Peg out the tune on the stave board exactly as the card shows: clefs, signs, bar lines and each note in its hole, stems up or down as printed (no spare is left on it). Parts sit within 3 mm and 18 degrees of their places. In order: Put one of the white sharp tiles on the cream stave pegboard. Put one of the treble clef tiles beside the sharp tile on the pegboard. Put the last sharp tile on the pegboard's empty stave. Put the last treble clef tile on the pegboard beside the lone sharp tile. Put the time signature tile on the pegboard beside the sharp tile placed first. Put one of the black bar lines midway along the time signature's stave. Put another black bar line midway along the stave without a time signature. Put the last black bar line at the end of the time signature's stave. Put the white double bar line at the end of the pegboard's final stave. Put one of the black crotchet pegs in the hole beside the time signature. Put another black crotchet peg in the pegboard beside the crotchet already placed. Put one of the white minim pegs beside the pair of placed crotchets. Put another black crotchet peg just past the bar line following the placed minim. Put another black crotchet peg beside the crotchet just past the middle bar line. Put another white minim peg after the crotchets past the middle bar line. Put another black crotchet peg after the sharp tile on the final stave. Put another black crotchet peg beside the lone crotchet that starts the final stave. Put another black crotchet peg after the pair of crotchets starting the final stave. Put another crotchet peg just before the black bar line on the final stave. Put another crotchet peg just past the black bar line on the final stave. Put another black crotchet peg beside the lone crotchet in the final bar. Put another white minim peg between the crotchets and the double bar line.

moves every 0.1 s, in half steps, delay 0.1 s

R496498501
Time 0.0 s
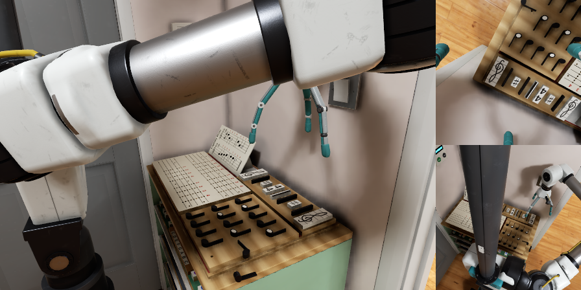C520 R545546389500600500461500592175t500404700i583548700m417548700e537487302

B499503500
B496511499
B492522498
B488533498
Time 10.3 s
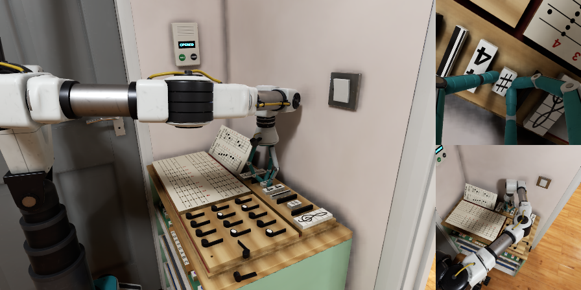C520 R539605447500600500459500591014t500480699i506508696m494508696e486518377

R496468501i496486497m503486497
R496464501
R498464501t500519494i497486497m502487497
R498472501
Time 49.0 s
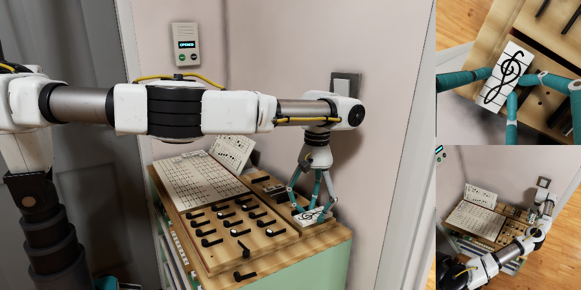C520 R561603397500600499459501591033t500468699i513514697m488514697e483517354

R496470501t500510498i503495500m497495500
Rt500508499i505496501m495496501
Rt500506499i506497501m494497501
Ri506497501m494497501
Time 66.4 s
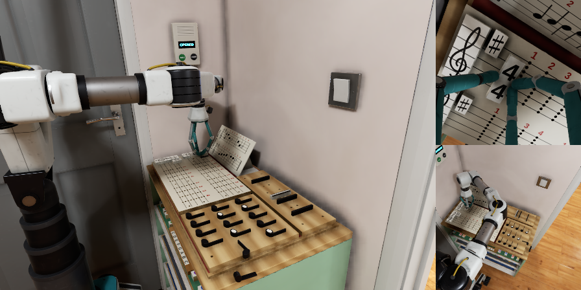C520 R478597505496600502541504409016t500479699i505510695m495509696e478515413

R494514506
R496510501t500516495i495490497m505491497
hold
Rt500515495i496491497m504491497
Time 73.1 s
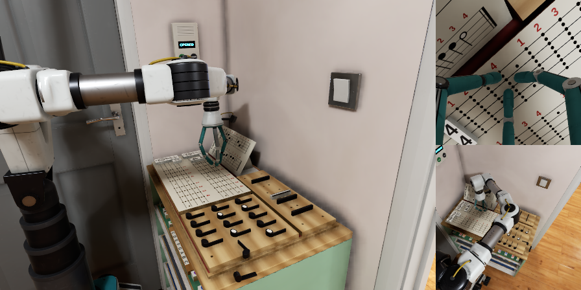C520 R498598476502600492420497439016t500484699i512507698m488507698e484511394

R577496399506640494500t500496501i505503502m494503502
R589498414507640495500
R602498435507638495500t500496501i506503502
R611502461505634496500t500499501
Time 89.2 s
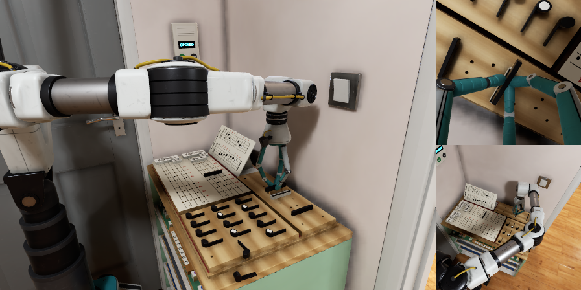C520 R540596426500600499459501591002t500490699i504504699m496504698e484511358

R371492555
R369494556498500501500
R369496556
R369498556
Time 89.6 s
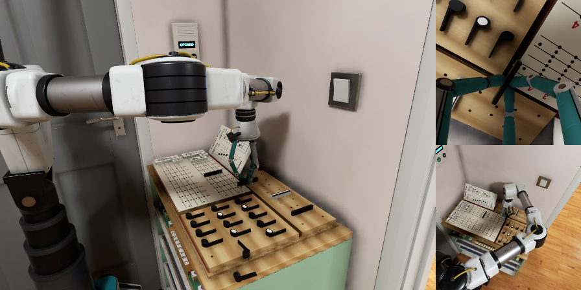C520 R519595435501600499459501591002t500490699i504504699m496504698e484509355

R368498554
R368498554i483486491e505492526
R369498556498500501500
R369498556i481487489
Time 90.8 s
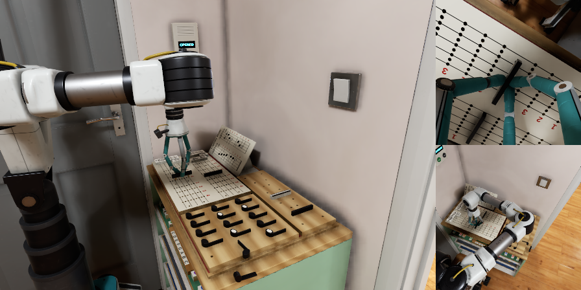C520 R465598458501600498459502591002t500490699i504504699m496504698e486508375

R496508501
hold
hold
hold
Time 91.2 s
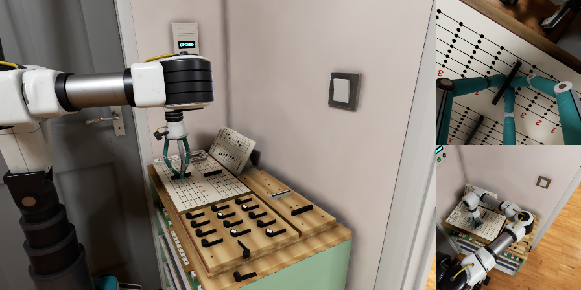C520 R464600458500600498459502591002t500490699i504504699m496504698e486510375

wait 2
R498502501
R498504501
R498508501
R498508501
R496510501
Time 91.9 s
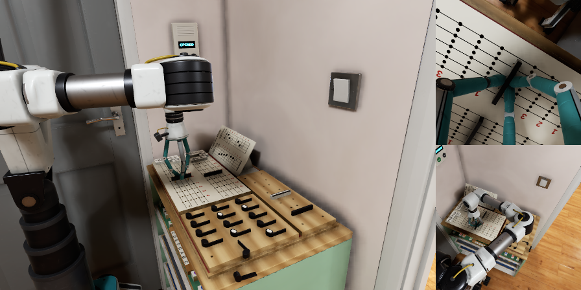C520 R464601458500600498459502591002t500490699i504504699m496504698e486510375

R498512501
R498514501
R498512501
R496508501
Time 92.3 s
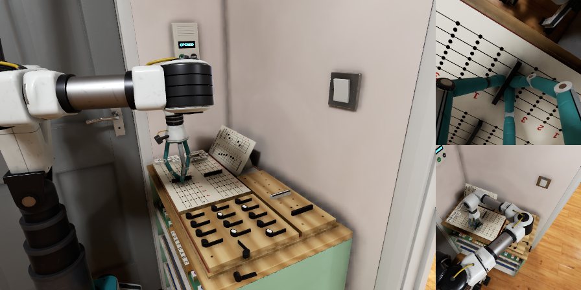C520 R464603458500600498459502591002t500490699i504504699m496504698e486511375

R496504501
hold
hold
R498498501
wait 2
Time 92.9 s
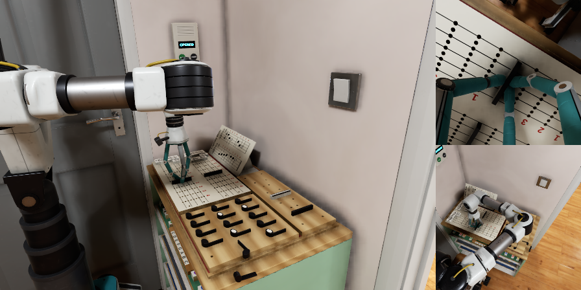C520 R464604458500600498459502591002t500490699i504504699m496504698e486512376

hold
R498498501
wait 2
Rt500509497i490493496m509494496
Rt500499500i500500501m500500501
Ri501500500m499500500
Rt500498500i501500500m499500500
Rt500499500i502500499m498500499
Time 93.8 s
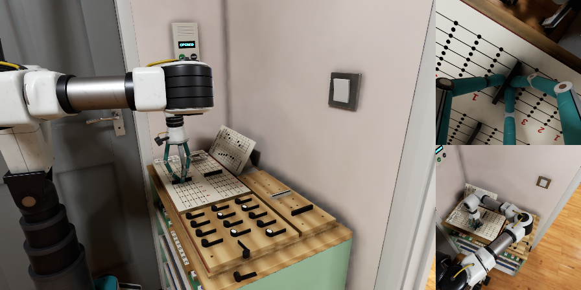C520 R464604458500600498459502591005t500488699i505506700m494506699e486512376

Rt500498499i502501499m498501499
Rt500497499i504502499m497502499
Rt500497500m497501500
Rt500499501i505502501m496501501
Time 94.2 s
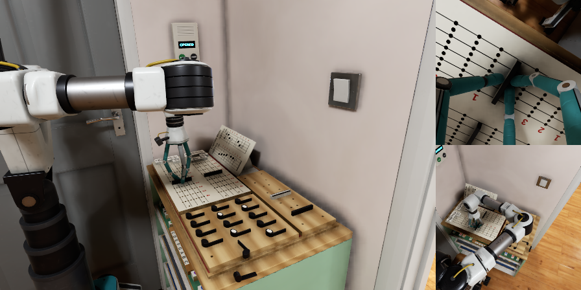C520 R464604458500600498459502591010t500486698i507507698m492507698e486512376

Ri504501501m496501501
R498496501i504500501m497501501
R498494501m498501501
R498486501
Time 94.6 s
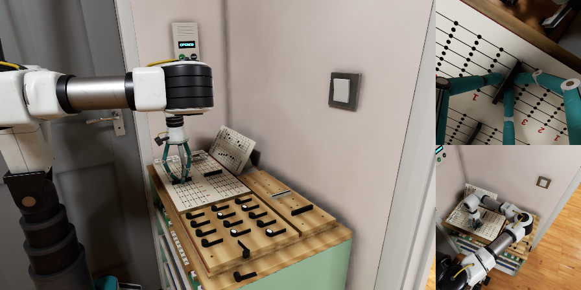C520 R464604458500600498459502591017t500485699i512508699m488508699e486512376

R498480501m499500500
R500474500t500499500
R502472499
R514472493i501501500m499500500
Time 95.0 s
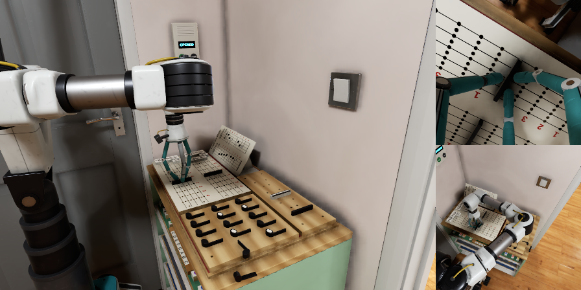C520 R465601458500600498459502591018t500484699i513508699m487508699e486511375

R534478482
R562484464e497488450
R586492449
R606496440
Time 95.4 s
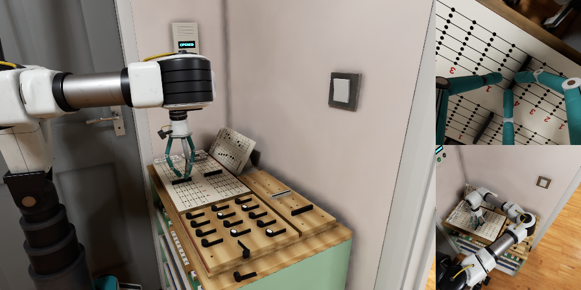C520 R470598455500600498459502591020t500484699i514509699m486508699e486509371

R617496434
R622496430
R624496430
R624498430
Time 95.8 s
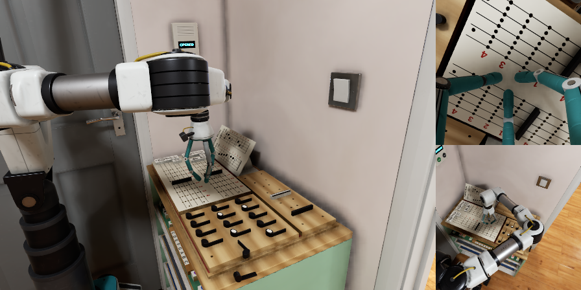C520 R489597444500600498459502591020t500484699i514509699m486508699e484509358

R622498430501500497500
R622498430
R622496430e493502473
R624498430e494500483
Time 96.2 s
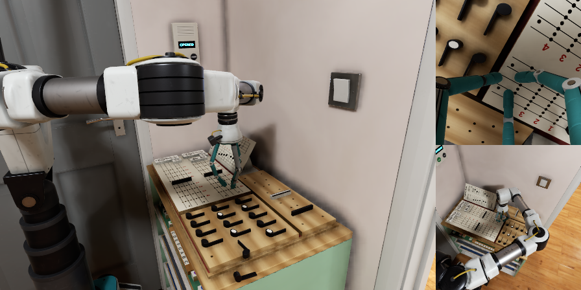C520 R511597432500600499459501591020t500484699i514509699m486508699e483510350

R624498431500500500500
R624498430
R622498430502500499500
R619500433
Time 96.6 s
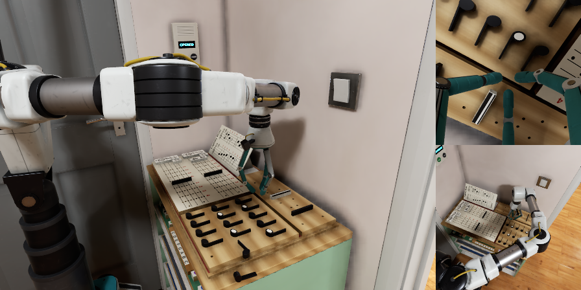C520 R532597420499600499459501591020t500484699i514509699m486508699e482510349

R610502439
R592504447
R568506459
R542504475
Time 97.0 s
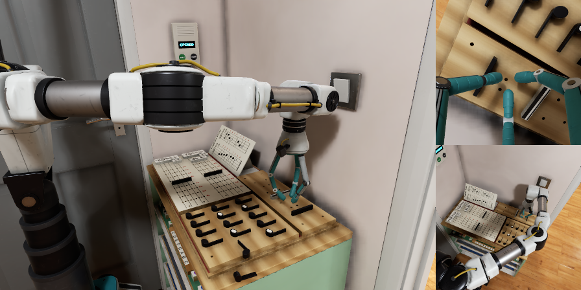C520 R552598409499600500459500591020t500484699i514509699m486508699e483513353

R519504487
R505502496
hold
hold
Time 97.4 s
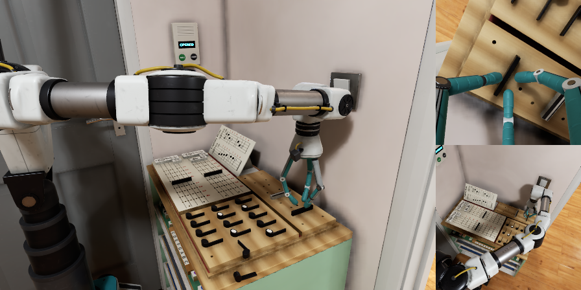C520 R558600406500600500459500591020t500484699i514509699m486508699e484514356

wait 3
R496496501
hold
hold
R496504501
R494512502
R494520502
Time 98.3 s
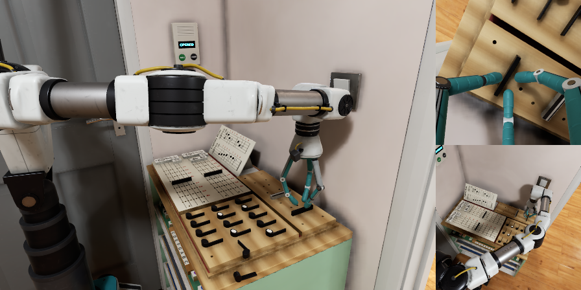C520 R558600406500600500459500591020t500484699i514509699m486508699e484514356

R496524501
R496520499
R496514499
hold
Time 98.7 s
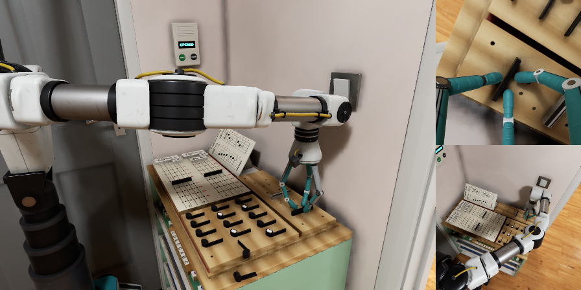C520 R558604406500600500459500591020t500484699i514509699m486508699e484516356

hold
hold
Rt500505500i496497500m503498500
hold
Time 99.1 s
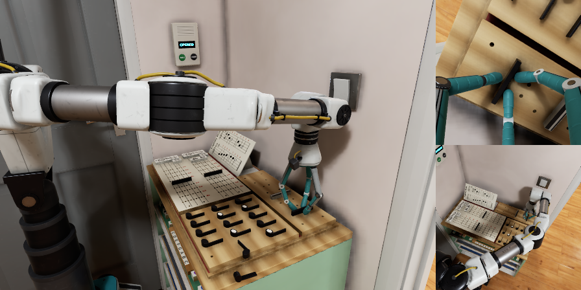C520 R558605406500600500459500591020t500484699i514509699m486508699e484517356

Ri496497500m504498500
Rt500505500i496498500m504498500
Rt500501500i495497500
Rt500499500m504498500
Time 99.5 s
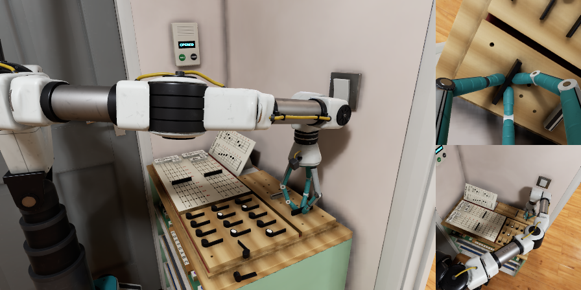C520 R557605406500600500459500591010t500489700i510506700m490506699e484517356

Ri495496499m499500500
Rt500505498m502498499
Rt500512496i489493494m510493495
Rt500518493i482489490m519489491
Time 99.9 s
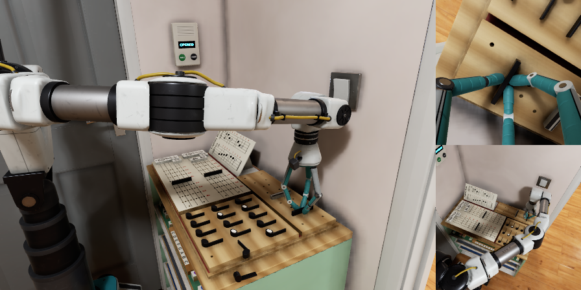C520 R557605406500600500459500591007t500488699i506504700m492505699e484517356

R498494501t500519493i480486489m520488491
R498488501m518488491
R497478503m518488491
R496468501
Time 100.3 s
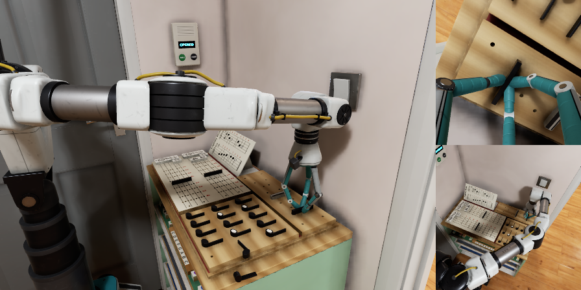C520 R558604406500600500459500591002t500490699i503504698m495504698e484517356

R496462501
R496462501
R496470501i483486491
R496482501
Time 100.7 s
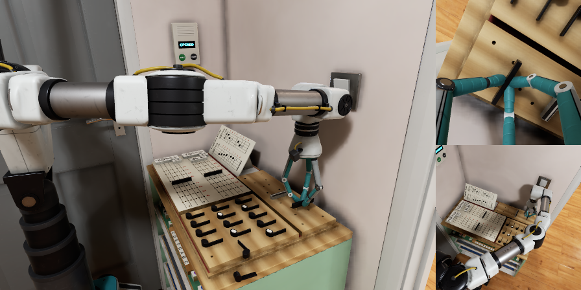C520 R558599406500600500459500591002t500490699i503504698m495504698e484514355

hold
hold
hold
R493494505
R486494507
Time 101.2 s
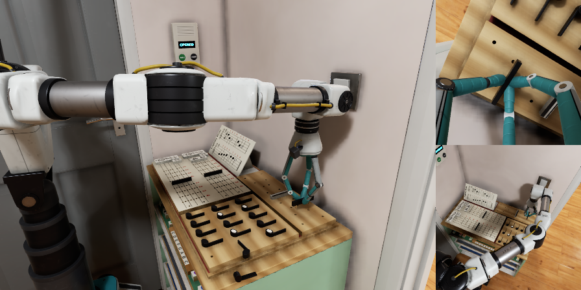C520 R557598406500600500459500591002t500490699i503504698m495504698e484513355

R468492517
R448490528
R423488546497500499500i484485491m519488491
R403488557
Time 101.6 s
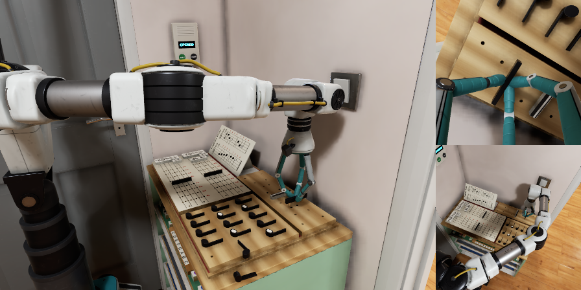C520 R552597409500600500459500591002t500490699i503504698m495504698e483513353

R388490567
R382492569498500501500
R380494569e499486496
R380496569498500501500
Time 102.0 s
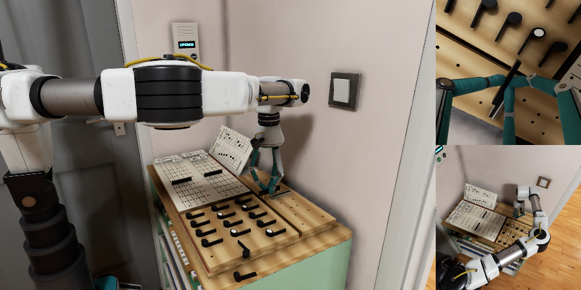C520 R534596420501600498459502591002t500490699i504504698m496504698e482510349

R386500567
R396504561498500501500
R417508548
R438512536
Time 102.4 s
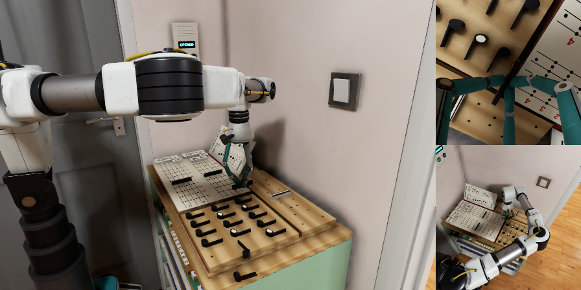C520 R515596431502600497459503591002t500490699i504504698m496504698e483508350

R463514521
R481514511
R491512503
R496508501
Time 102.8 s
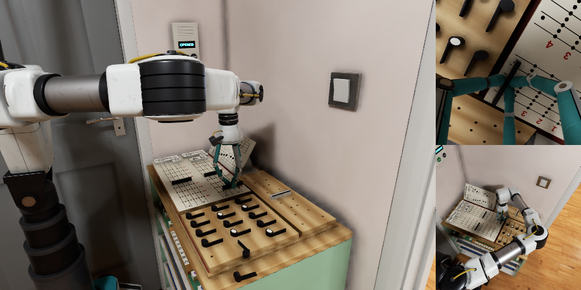C520 R509599434501600497459503591002t500490699i504504698m496504698e483509353

hold
R498500501
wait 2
R496500501498502501500
R496504501498504501500i485485492m517488491
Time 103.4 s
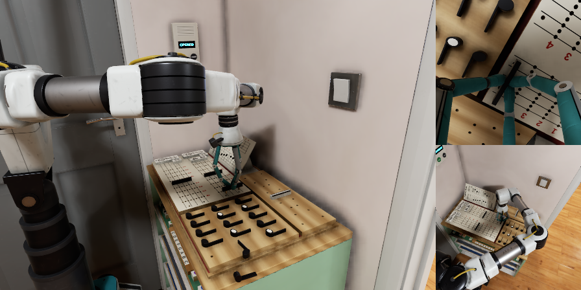C520 R509600434501600497459503591002t500490699i504504698m496504698e483510353

R496506501
R496508499
R497510499
R498512501
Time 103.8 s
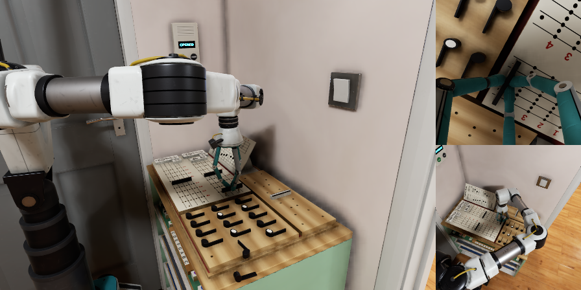C520 R509601434501600496461504592002t500490699i504504698m496504698e483510353

R498512501
R496512501
R498510501
hold
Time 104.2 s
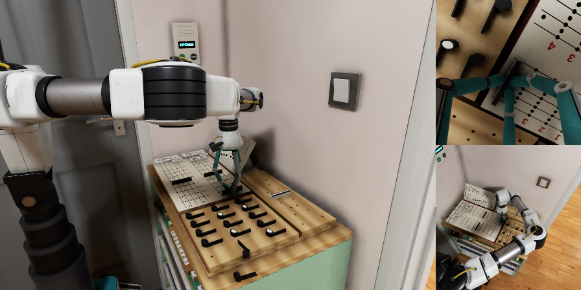C520 R509603434501600496461504592002t500490699i504504698m496504698e483511353

hold
hold
hold
Rt500509497i492492496m509494496
Rt500499500i500500501m500500501
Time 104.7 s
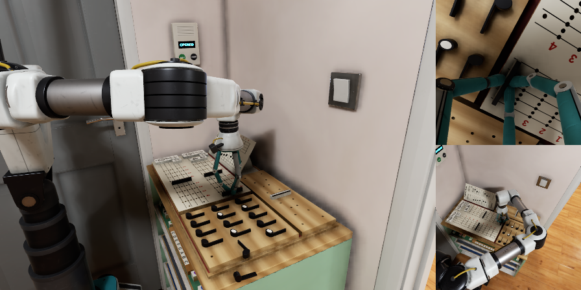C520 R509604434501600496461504592002t500490699i504504698m496504698e483512354

Ri501500500m499500500
Rt500499500i501501500m499501500
Rt500499500i502501499m498501499
Rt500498500i502501500
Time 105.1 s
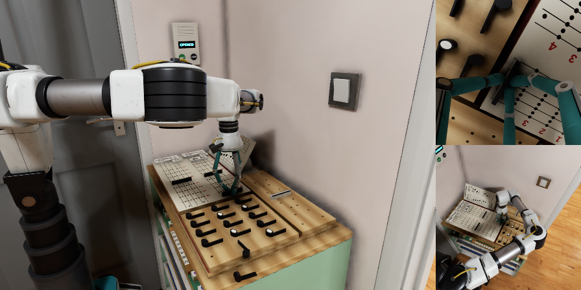C520 R509604434501600496461504592007t500487699i506505699m494506698e483512354

Rt500497500i503501500m497501500
Ri503501500m497501500
Rt500499500i505502500m496501501
Ri505502500m496501501
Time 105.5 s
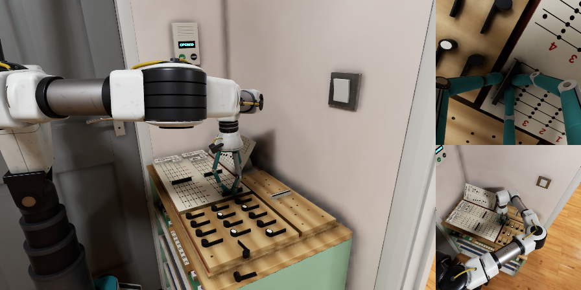C520 R509604434501600496461504592013t500484699i509507699m491507698e483512354

R496494501m496501501
R496492501i502500501
R496484501
R498478501
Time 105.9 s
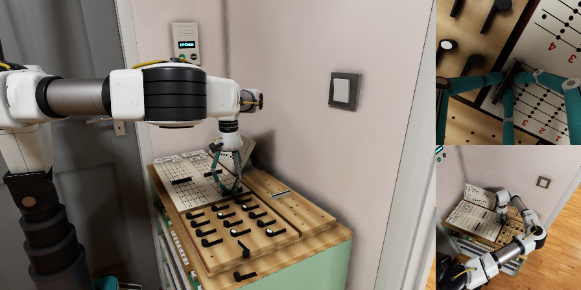C520 R509604434501600496461504592019t500484699i513508699m487508699e483512354

R500472500
R503470501
R515472499t500495501i505503500m495503501
R533478497502500499500
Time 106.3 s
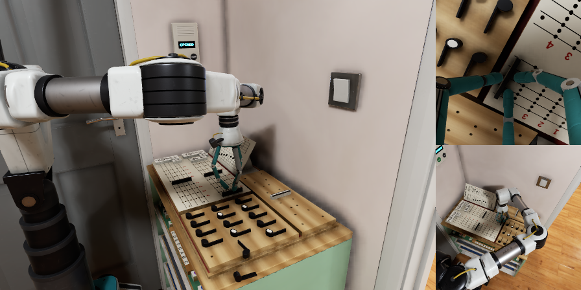C520 R509599434501600496461504592019t500484699i514508700m487508699e483510353

R559486492t500495500
R583492488502498499500
R603496485502498499500
R614498486502498499500
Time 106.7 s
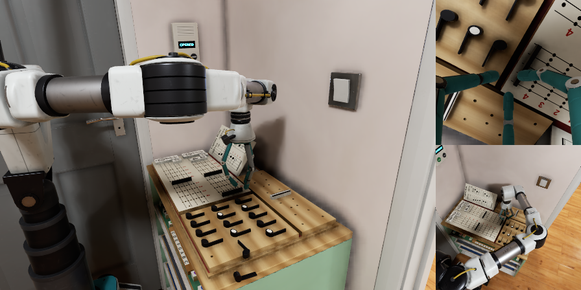C520 R520597433500600497460503592030t500478699i518511700m482511700e484510354

R615500483
R607502486504498499500
R589506488
R566506490
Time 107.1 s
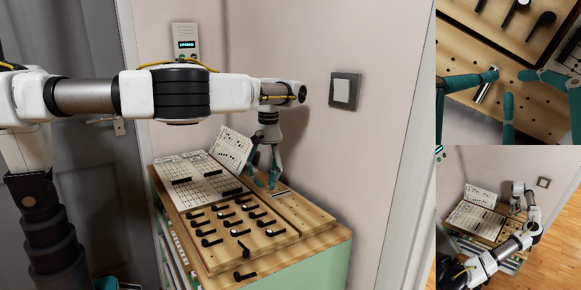C520 R540598430500600499459501591030t500478699i518511700m482511700e485512360

R542506494
hold
R506502500
R500500500500500500500
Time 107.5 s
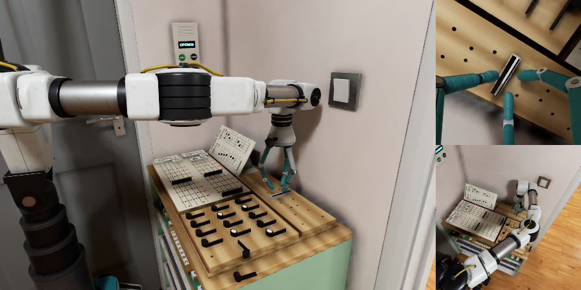C520 R547599429500600500459500591030t500478699i518511700m482511700e485514365

hold
hold
hold
R496504501
R496512501
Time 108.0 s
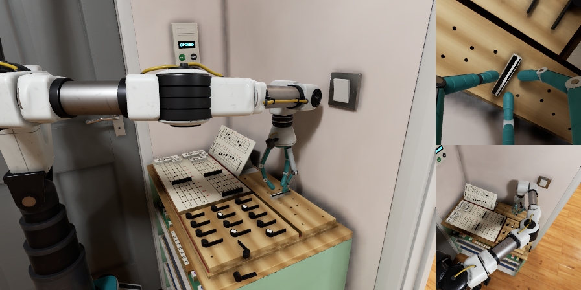C520 R547600429500600500459500591030t500478699i518511700m482511700e485514366

R496522501
R496526501
R496522501
R496514501
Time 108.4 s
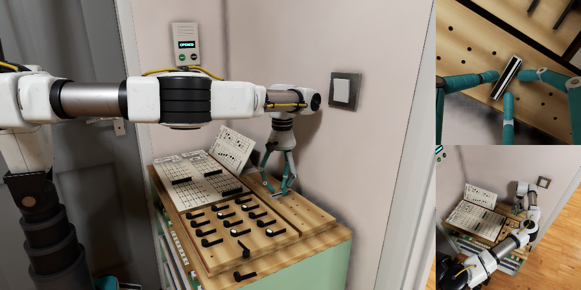C520 R547603429500600500459500591030t500478699i518511700m482511700e485516366

hold
hold
hold
Rt500505500i495497500m505497500
R497498499
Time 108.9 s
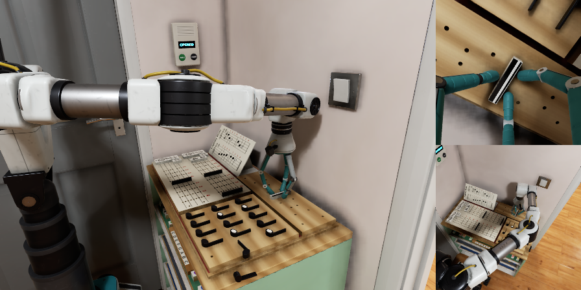C520 R547605429500600500459500591030t500478699i518511700m482511700e485517366

Rt500505500i495497500
Rt500499500i495497500m505497500
Rt500504499i494496498m506496498
Rt500510497i488493495m513492495
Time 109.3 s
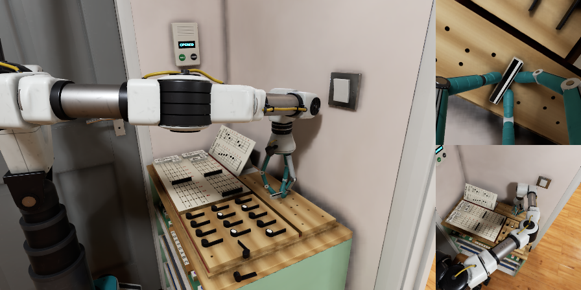C520 R547605429500600500459500591020t500482700i513508700m486508700e485517366

Rt500516495i483490492m517490492
Rt500515494i487490493m513491493
R497494503t500517494i489490495m511490495
R497488503i490490495m510490495
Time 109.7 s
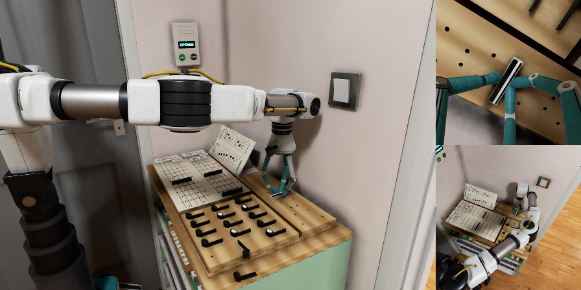C520 R547605429500600500459500591008t500484699i505506697m495506697e485517366

R497478503t500516495
R496468501i490489495m510489495
R496462501
R496462501
